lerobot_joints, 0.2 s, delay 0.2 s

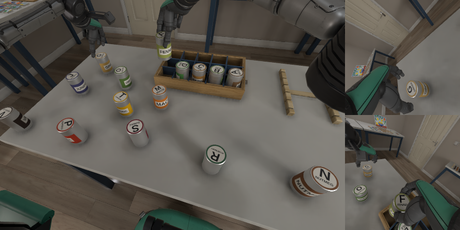R joints 107 -12 -92 36 100 -53 23, 630 214 999, -14 26 -96, 86 51 2, 43, tips 15 16 125, 24 74 126, 6 74 125, -10 42 56, -22 42 51. L joints 89 64 -74 76 53 -68 24, 629 509 934, -7 28 -96, -97 -26 0, 75, tips 15 -2 124, 24 -91 126, 6 -91 125, -10 -41 66, -22 -39 60. Torso joints 204. Base. Head 17 43. Camera 152 25 1244, 57 21 -79, 29 -96 -5
{"right_j1.pos": 107.5, "right_j2.pos": -12.3, "right_j3.pos": -92.0, "right_j4.pos": 36.5, "right_j5.pos": 99.6, "right_j6.pos": -52.7, "right_j7.pos": 22.7, "right_grip.pos": 45, "right_thumb_x.pos": 15.3, "right_thumb_y.pos": 15.7, "right_thumb_z.pos": 124.6, "right_index_x.pos": 23.5, "right_index_y.pos": 73.7, "right_index_z.pos": 125.6, "right_middle_x.pos": 6.5, "right_middle_y.pos": 74.3, "right_middle_z.pos": 125.4, "right_ring_x.pos": -9.6, "right_ring_y.pos": 42.1, "right_ring_z.pos": 56.0, "right_little_x.pos": -21.8, "right_little_y.pos": 41.7, "right_little_z.pos": 50.7, "left_j1.pos": 89.1, "left_j2.pos": 64.1, "left_j3.pos": -73.5, "left_j4.pos": 75.7, "left_j5.pos": 53.1, "left_j6.pos": -68.1, "left_j7.pos": 24.4, "left_grip.pos": 78, "left_thumb_x.pos": 14.6, "left_thumb_y.pos": -1.8, "left_thumb_z.pos": 124.5, "left_index_x.pos": 24.2, "left_index_y.pos": -91.4, "left_index_z.pos": 125.6, "left_middle_x.pos": 5.8, "left_middle_y.pos": -91.3, "left_middle_z.pos": 124.9, "left_ring_x.pos": -10.2, "left_ring_y.pos": -40.5, "left_ring_z.pos": 66.0, "left_little_x.pos": -21.7, "left_little_y.pos": -38.8, "left_little_z.pos": 59.8, "t1.pos": 204.2, "forward.pos": 0.0, "left.pos": 0.0, "turn_left.pos": 0.0, "pan.pos": 17.1, "tilt.pos": 43.0}

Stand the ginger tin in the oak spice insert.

{"right_j1.pos": 106.6, "right_j2.pos": -11.9, "right_j3.pos": -92.4, "right_j4.pos": 37.3, "right_j5.pos": 98.9, "right_j6.pos": -51.9, "right_j7.pos": 23.5, "right_grip.pos": 30, "right_thumb_x.pos": 16.1, "right_thumb_y.pos": 31.2, "right_thumb_z.pos": 122.6, "right_index_x.pos": 22.6, "right_index_y.pos": 66.4, "right_index_z.pos": 124.5, "right_middle_x.pos": 6.3, "right_middle_y.pos": 65.8, "right_middle_z.pos": 123.3, "right_ring_x.pos": -9.7, "right_ring_y.pos": 42.3, "right_ring_z.pos": 55.8, "right_little_x.pos": -21.5, "right_little_y.pos": 41.7, "right_little_z.pos": 50.6, "left_j1.pos": 88.4, "left_j2.pos": 64.0, "left_j3.pos": -73.7, "left_j4.pos": 75.7, "left_j5.pos": 52.7, "left_j6.pos": -67.4, "left_j7.pos": 25.0, "left_grip.pos": 75, "left_thumb_x.pos": 14.6, "left_thumb_y.pos": -3.7, "left_thumb_z.pos": 124.4, "left_index_x.pos": 24.2, "left_index_y.pos": -89.4, "left_index_z.pos": 125.6, "left_middle_x.pos": 6.8, "left_middle_y.pos": -88.3, "left_middle_z.pos": 124.9, "left_ring_x.pos": -10.4, "left_ring_y.pos": -40.8, "left_ring_z.pos": 65.2, "left_little_x.pos": -21.4, "left_little_y.pos": -38.7, "left_little_z.pos": 59.8, "t1.pos": 204.2, "forward.pos": -0.1, "left.pos": 0.0, "turn_left.pos": 0.0, "pan.pos": 16.9, "tilt.pos": 42.9}
